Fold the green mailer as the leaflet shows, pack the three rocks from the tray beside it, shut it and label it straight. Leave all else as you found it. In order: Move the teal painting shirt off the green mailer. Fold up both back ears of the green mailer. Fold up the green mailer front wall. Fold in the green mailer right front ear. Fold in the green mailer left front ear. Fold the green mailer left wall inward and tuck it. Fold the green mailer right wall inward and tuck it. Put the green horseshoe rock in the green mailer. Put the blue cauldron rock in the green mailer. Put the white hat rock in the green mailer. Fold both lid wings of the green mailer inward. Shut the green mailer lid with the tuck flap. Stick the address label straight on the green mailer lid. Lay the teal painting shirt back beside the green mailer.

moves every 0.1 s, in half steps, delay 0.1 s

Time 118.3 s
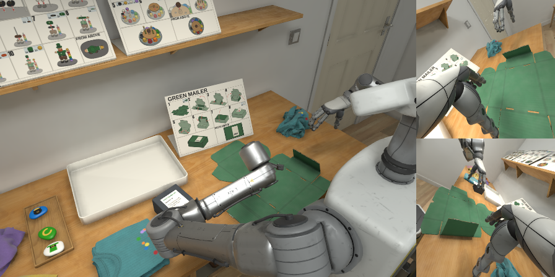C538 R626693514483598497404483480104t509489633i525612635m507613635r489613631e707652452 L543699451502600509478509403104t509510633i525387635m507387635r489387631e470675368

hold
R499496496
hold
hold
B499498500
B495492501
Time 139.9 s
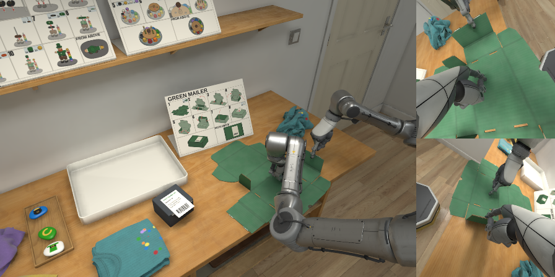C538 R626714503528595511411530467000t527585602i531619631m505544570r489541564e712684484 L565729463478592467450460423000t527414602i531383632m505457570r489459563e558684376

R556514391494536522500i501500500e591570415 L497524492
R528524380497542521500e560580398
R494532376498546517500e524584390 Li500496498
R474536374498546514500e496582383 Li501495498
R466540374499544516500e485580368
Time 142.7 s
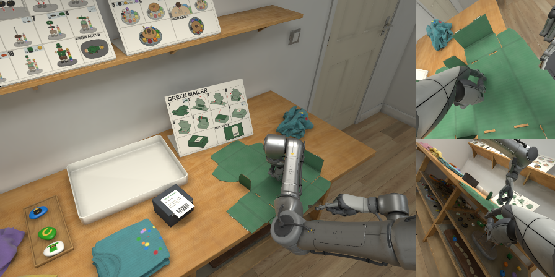C538 R622749438459589518418455535000t527585602i532619631m505544570r489541563e744714391 L565730463480593470449464422000t527414602i531382631m505457570r489459563e558684375

R481492521500500500500
R488476513498500496500
R493464510497500492500i499502499
R493458510494502489500i498505498
R491458510494502486500i498507497
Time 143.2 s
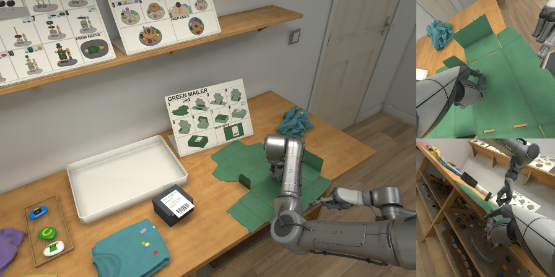C538 R618744442461591517416458535000t527585602i532613633m505544570r489541563e741716399 L565730463480593470449464422000t527414602i530380630m505457570r489459563e558684375

R491454510492502482500 Li501494498
R491450510491500481500i498510496
R492450509491500481500i498512495 Li502496499
R490458508492500482500i499510496 Li502497499
R488472511495502487500i500509496 Li502497499
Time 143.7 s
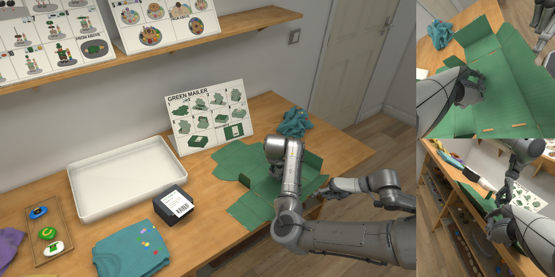C538 R617733444476597510411474537000t527585602i530616632m505544570r489541563e733719411 L565730463480593470449464422000t527414602i530378630m505457570r489459563e558684375

R481484518495502493500 Li502498499
R472484531 Li503499499
R461480543
R456482549498500493500
R453486552497500489500 Li504500500
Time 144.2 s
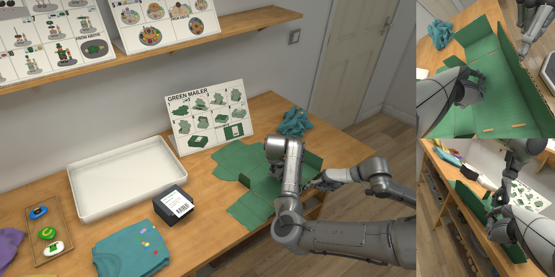C538 R612729450480598508410479538000t527585602i531619630m505544570r489541563e722720421 L565730463480593470450464421000t527414602i530378630m505457570r489459563e558684375

R454494550494502483500e428488567 Li503500501
R458502546491502481500i499504499e427484563 Li503501501
R464510540490502478500
R470518533493502481500i499504499 Li503501500
R483522522495502487500i499506498
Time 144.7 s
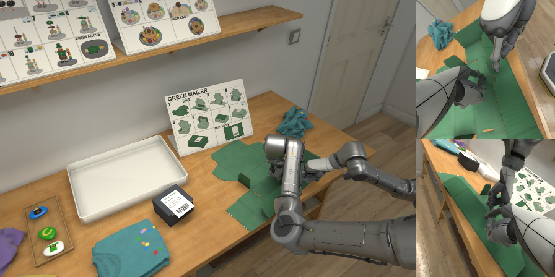C538 R601728462496600501408495538000t527585602i532614632m505544570r489541563e704717436 L565730463480593470450464421000t527414602i530379631m505457570r489459563e558684374

Ri497510497 Li504502500
R507506498 Li505503501
R520488483i496513496
R532478467i496513496 Li505503501
R542478454i497511496
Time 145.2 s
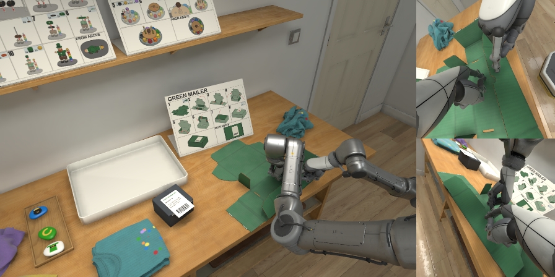C538 R602727461498600500408498538000t527585602i531620630m505544570r489541563e702717438 L565730464480593470450464421000t527414602i532380631m505457570r489459563e558684375

R548490444 Li503503501
R557504455500498497500i500504498
R579516488501486499500i500501499 Li503504501
R596522525500474500500i501498501
R595524556499468504500i502494503 Li503505502
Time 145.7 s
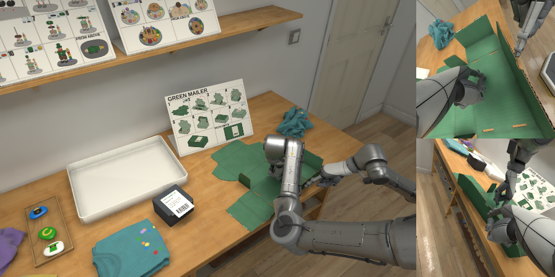C538 R618726453499600501405498532000t527585602i529629627m505544570r489541563e715718432 L565730463480593470450464421000t527414602i532379630m505457570r489459563e558685374

R586524575500466508500i502492503 Li503506502
R576528585502468510500
R562526581500474508500i500496501 Li503505502
R535514548499486507500i500498501
R512504516
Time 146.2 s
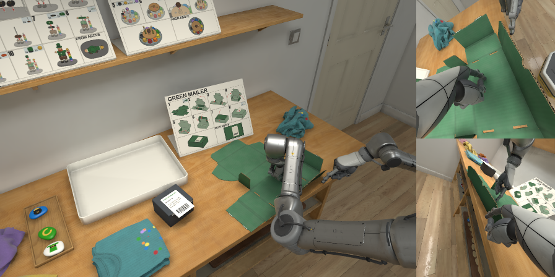C538 R636733470492600501401492507000t527585602i531620630m505544570r489541563e746705445 L565730464480593470450464421000t527414602i531381631m505457570r489459563e558685374

R500500500500500500500 Li502505501
hold
hold
Li503506502
Li503507503
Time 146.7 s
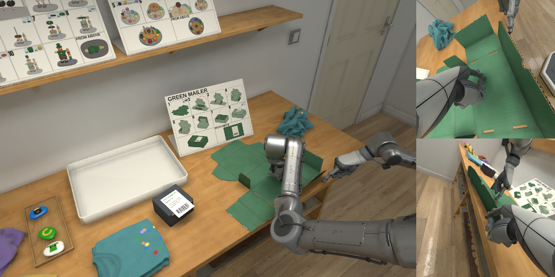C538 R638733472491600500401491505000t527585602i531619631m505544570r489541563e748704447 L565730464480593470450464421000t527414602i531381630m505457570r489459563e558685374

R498498496
hold
hold
L505488524492512503500
L516462560494520503500
L537458596497524503500i500501500
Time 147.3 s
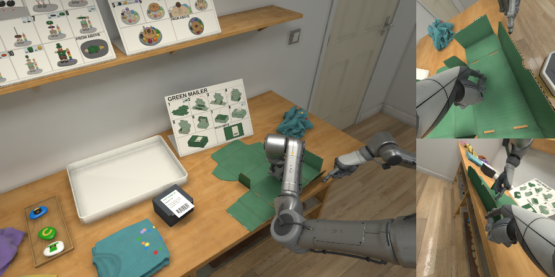C538 R638733472491600500401491506000t527585602i531619631m505544570r489541563e748704447 L565729465480593470448464423000t527414602i533385632m505457570r489459563e559683377

L560476606497524503500i498495499
L566490600497522503500i498495498
R501498496 L559496586500520503500i498496499
L546514563500516503500
L530528538500510503500
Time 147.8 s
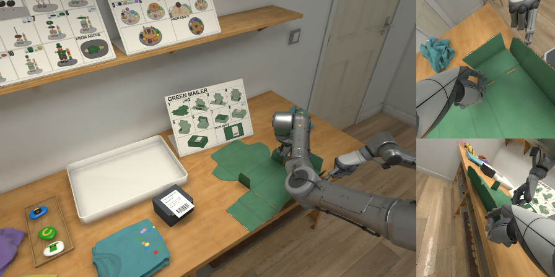C538 R638733472491600500401491506000t527585602i531619631m505544570r489541563e748704446 L578724491472592472434460436000t527414602i532382631m505457570r489459563e574666404

L512528516m501500499e537478528
R497498500501502499500 L499524501e509488511
R491488510502516491500 L496516496i500499499e500494503
R484480521503532484500 L495518493e503498503
R481476526505540480500 L495518493i499499499
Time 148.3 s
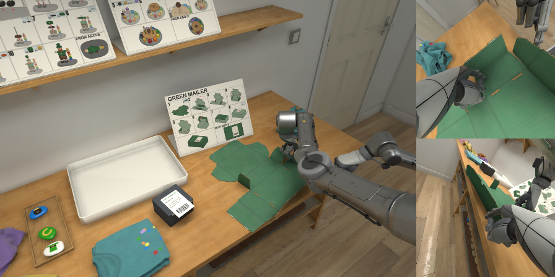C538 R637732473493600501401493510000t527585602i531619631m505544570r489541563e746705446 L582729497470592473432460439000t527414602i532382631m506457570r489460563e582661411

R477478528505542477500
R457480526499548475500
R437480521493550475500 Li498500500
R427484518493530478500 Li498500501
R430486515495504485500i500502499 L498514493i498500501
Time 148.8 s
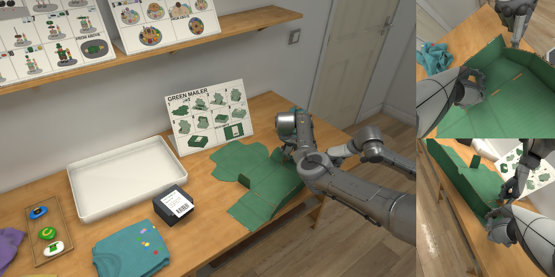C538 R629727480514599499413513548000t527585602i531617632m505544570r489541563e721711450 L582730497472593475431462438000t527414602i532382631m506457570r489460563e581661411

R441486506492482490500 Lm500500499
R453482501488468495500 Li497499500
R460480493489460498500i501502499 Li497498499
R465482488491460498500i501502499
R472488480494458497500 Li497497499
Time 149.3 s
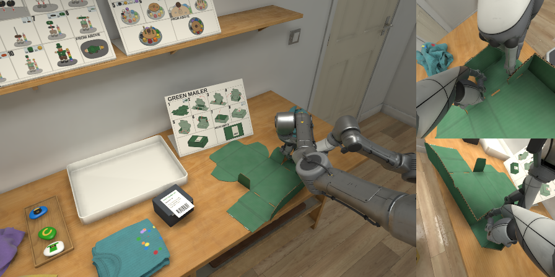C538 R615723481524597494408524532000t527585602i531618631m505544570r489541563e703706461 L582730497473593475430463438000t527414602i532383632m506457570r489460563e581661411

R479494473497460500500
R492498461499474501500
R505500450e500514479
R521506447 Li496497499
R529508453
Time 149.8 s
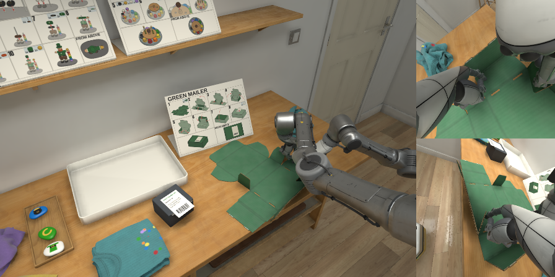C538 R612722473526597499404526506000t527585602i531619631m505544570r489541563e700704463 L582730497473593475430463439000t527414602i532382631m506457570r489460563e581661411

R520494478499498504500
R503474506499498510500
R494448522501500511500i500499500
R496436526500500508500i500498501
R498454517500500506500
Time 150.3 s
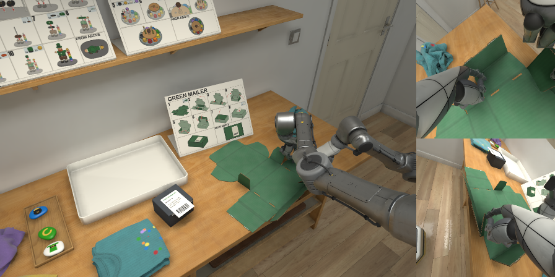C538 R615717469520598499402520505000t527585602i531620630m505544570r489541563e704706461 L582730497473593475430463439000t527414602i531382631m506457570r489460563e581661411

R499482504 Li497497500
L498514496496498507500
Li497496499
Li497497499
hold
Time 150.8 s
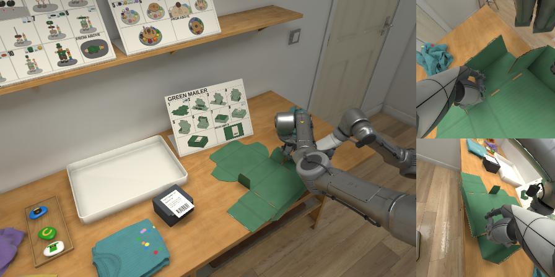C538 R615711471517599499402517506000t527585602i531618631m505544570r489541563e703704463 L582729497473593475430463439000t527414602i531382632m506457570r489460563e581661411

hold
R499500501
hold
hold
Li497496498
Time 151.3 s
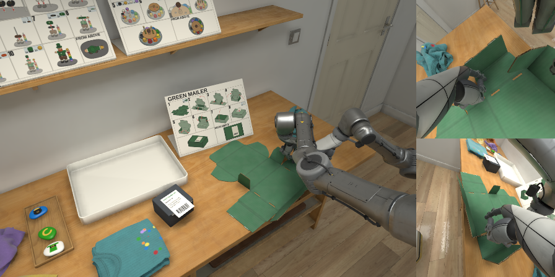C538 R614711471517599499402517506000t527585602i531618631m505544570r489541563e703704463 L582729497473593475430463439000t527414602i531383632m506457570r489460563e581661411

R500500500
hold
L489488485497494506500i497495497
R500500500 L473438470500488503500
L455398448504482498500
L441394422506478497500i502502501
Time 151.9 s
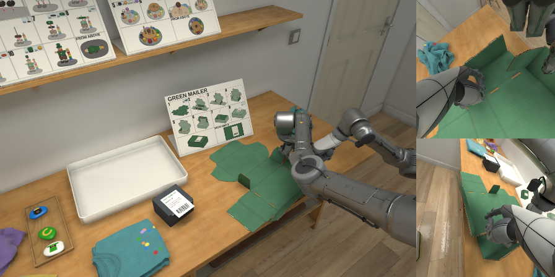C538 R615712472517599499402517505000t527585602i531618631m505544570r489541563e703704464 L580725495473593474432463436000t527414602i528378629m506457570r489459563e574662407

R481492509500484497500 L430418402504474496500i503503502
R445488542501458493500 L422446392501474496500i502503502
R414496565502440489500e411428571 L415470388500476497500i501502501
R399510570503434484500e395420562 L411484387500476497500e431516389
R406536556505446483500 L418488379501474496500
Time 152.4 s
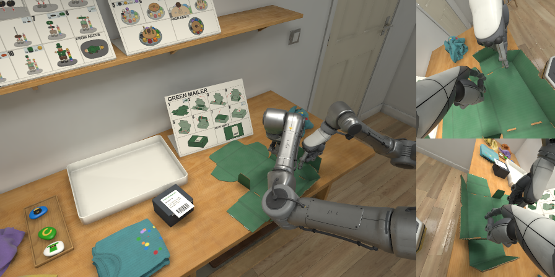C538 R605710479522597505404522481000t527585602i531618631m505544570r489541563e693695473 L562706471480595475446468422000t527414602i531381631m506457570r489459563e550668381

R425566529509466481500 L431488370501470496500
R451580507512482484500 L456490363504464496500
R473574497511492488500 L482496356507460495500
R491556495508498494500 L513508358517460494500
R500534497504500498500 L542520365528468493500e537568323
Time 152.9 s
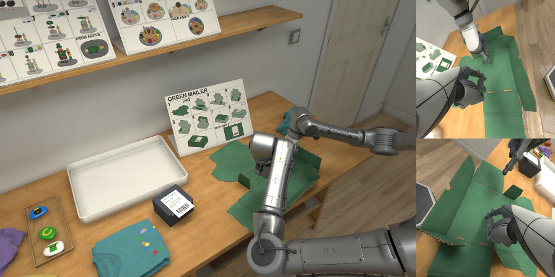C538 R588726488535592518419539456000t527585602i531618631m505544570r489541563e673685476 L547705438491597475470474408000t527414602i531381631m506457570r489459563e538675345

R503518500 L564530369538474494500e571578311
R507522501 L576536377545480492500e606576302
R507524501i499503499 L575548387545484492500e639568308
L566568403541486494500e664554325
L539592439530488497500e644538380
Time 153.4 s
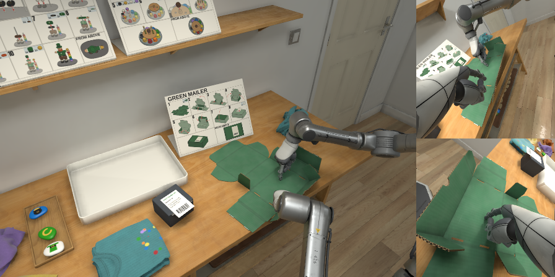C538 R587729487533593518418538456000t527585602i531616632m505544570r489541563e673686475 L563713406500600509491509401000t527414601i531381631m506457570r489459563e560694295

Ri500505498 L505616486514494499500e591530453
Ri500506498 L487602515
L488552513
hold
L503498497
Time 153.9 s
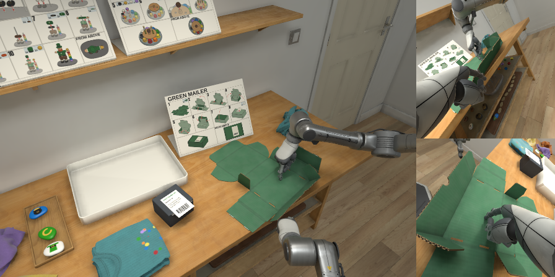C538 R587730488532593517418536455000t527585602i532615632m505544570r489541563e673686475 L566735402501597523496523403000t527414601i531381631m506457570r489459563e581701281

Ri499508498
Ri499508497 L486498509496500499500
Ri499509497 L460492523489500501500
L441488535483500501500
Ri499509496 L435486539480500501500
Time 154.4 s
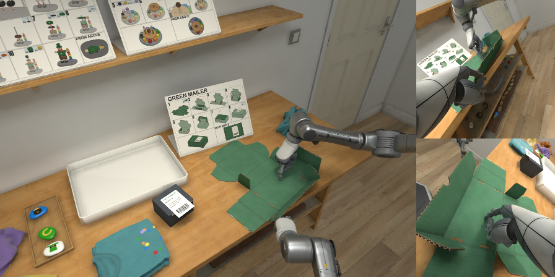C538 R587729487532593517418536456000t527585602i531616632m505544570r489541563e673686475 L563735403501598519496519402000t527414601i531381631m506457570r489459563e576700284

L441488544484500499500
Ri499510496 L449492553
L463496564499500501500
L482498567
Ri499511496 L503486568489500501500
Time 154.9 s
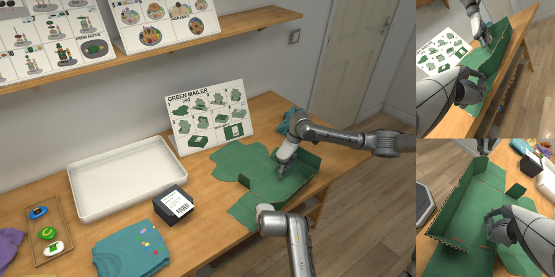C538 R587729487532593517418537455000t527585602i531616632m505544570r489541563e673686475 L549733415501600509496509400000t527414601i531383631m506457570r489459563e561697302

R506520500i499512495 L520462561469500502500i500498500
L532446554455500502500
L540446545453498504500
Ri498512495 L548460533466500502500i500497499
L552478520483500501500
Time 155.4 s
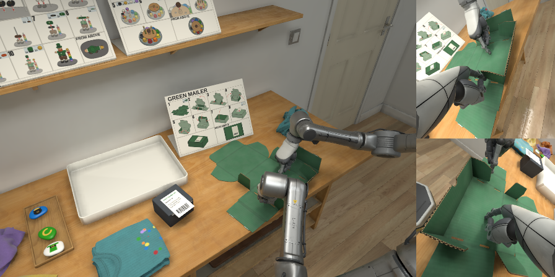C538 R587729488532593517418536455000t527585602i532617632m505544570r489541563e673686475 L554724429499598482496482402000t527414601i531382632m506457570r489459563e551693330

Ri498512495 L554494506i501497498e516514530
L554498495i501497498e522520512
Ri498513494 L552504482i501498499
L548510468i501502500
L527502473
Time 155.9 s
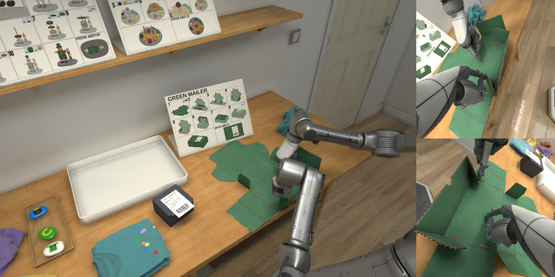C538 R587729488532593517418537455000t527585602i531618631m505544570r489541563e673686475 L567721430499597475497475403000t527414601i531377630m506457570r489459563e554696337

L496480499i501504501
Ri498512495 L471454520
L460432526i500502501
L438434512501510499500
L406458485507528498500
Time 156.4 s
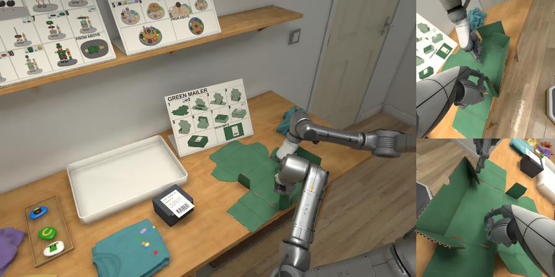C538 R587730488532593517418537455000t527585602i531618631m505544570r489541563e673686475 L566714430499597475497475403000t527414601i531382631m506457570r489459563e551693339

L382490463511538497500i500499500
L373516455513538495500i500499500e471468428
L376532455511534497500
Ri498513494 L379542458511532497500
L383550459510532498500
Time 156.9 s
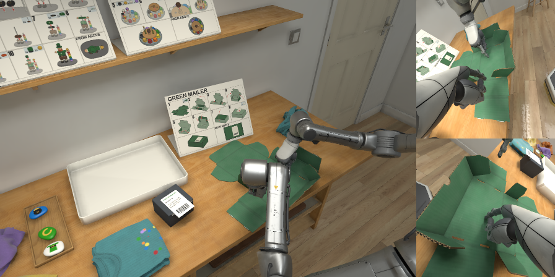C538 R587729488532593517418537455000t527585602i531618631m505544570r489541563e673686475 L538712422495599484468483407000t527414601i531381631m506457570r489459563e541682326

L388560460508530497500
L402564462506526500500
L421562471503520500500
Ri498514494 L448546480501514501500
L477522493
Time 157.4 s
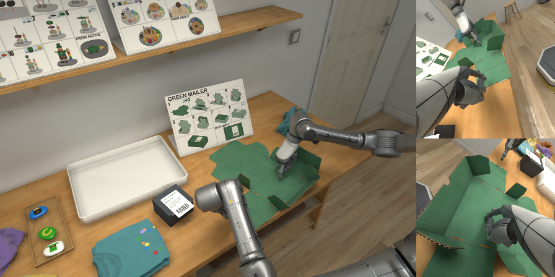C538 R587729488532593517419537455000t527585602i531618631m505544570r489541563e673686475 L511727413495600492445490417000t527414601i531381631m506457570r489459563e538678323

hold
hold
Ri498514493 L501500501499500501500
L503508500
Ri498514494 L506522497
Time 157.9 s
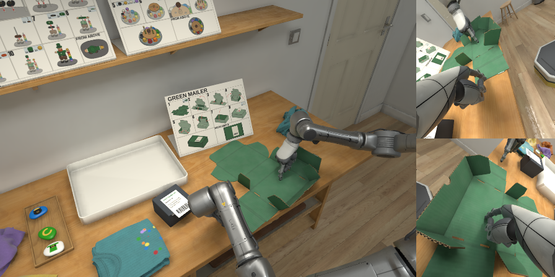C538 R587729488532593517419537455000t527585602i531618631m505544570r489541563e673686475 L508730412494599492443490419000t527414601i531381631m506457570r489459563e538677323

Ri498513495 L507528498
L506526500
Ri498515493 L503516503
L504508504
R501520499 L506506505
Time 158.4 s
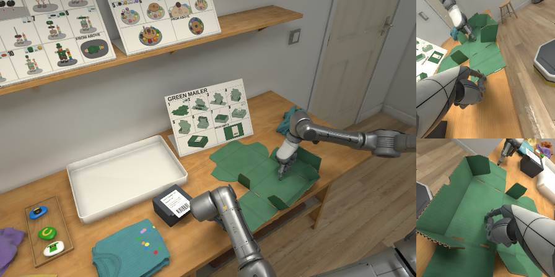C538 R587729488532593517419537455000t527585602i531618631m505544570r489541563e673686475 L509735412494600492443490419000t527414601i531381631m506457570r489459563e540680324

R500516497 L510506509
R498516496 L510506509500500500500
L506506505503500497500
L503508503506500497500
Ri500513493 L501506501506500497500i500495498
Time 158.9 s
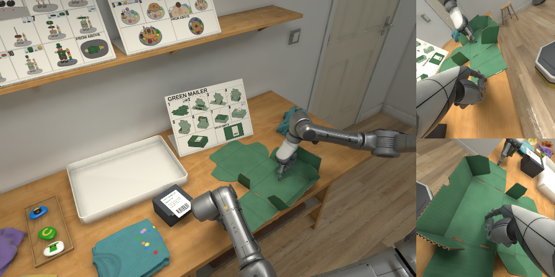C538 R587729487533593518419537455000t527585602i530620631m505544570r489541563e673686475 L510735413495600494443492418000t527414601i531386632m506457570r489459563e540680324

Ri500513494 L503506500506500497500i500493498
Ri500512494 L503504500507500495500
R503516497i500511495 Li500492497
Ri501511494 L503500503i501492497
Ri501510495 L504496504i501492497
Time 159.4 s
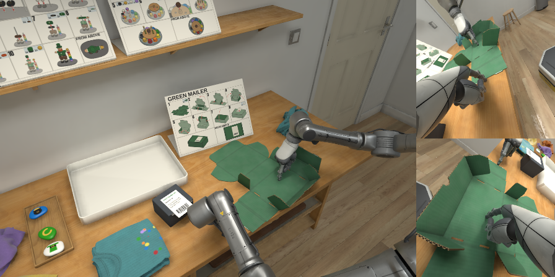C538 R587729487533593518419537456000t527585602i530621630m505544570r489541563e673686475 L510736413500600500442500418000t527414601i530385633m506457570r489459563e541681322

L504494504i502490496
R503516497 L506492505
Ri501510496 L506490505i502489496
Ri501509496 L506488505501500499500i502488495
L506488505i502487495
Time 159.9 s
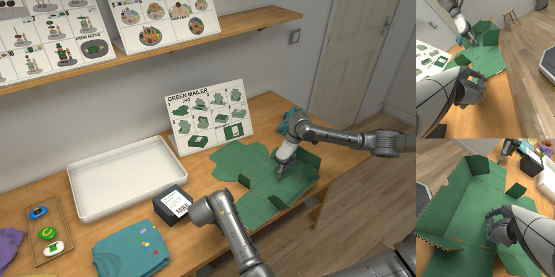C538 R587729487533593518418537456000t527585602i530620631m505544570r489541563e673686475 L510735413499600500442499418000t527414601i530386633m506457570r489459563e541681322

Ri502510495 L506488505i502488495
Ri502510496 L506488505i502487494
L507488507503500497500i502487494
L506490505507500495500i502486494
Ri501507496 L506492505512500492500i502485494
